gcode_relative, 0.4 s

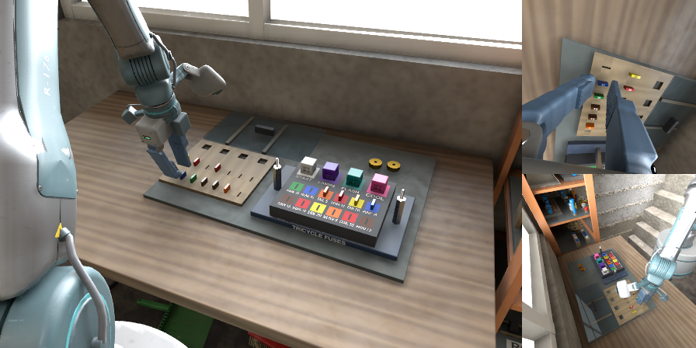R 532 235 53, 19 0 -98, 98 0 19, 24. Base. Camera -29 -254 559, 71 37 -60, 44 -90 -4

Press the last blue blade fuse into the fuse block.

G91 G1 X2.9 Y-0.6 Z-19.0 A0.0 B0.0 C-0.5 S23.6
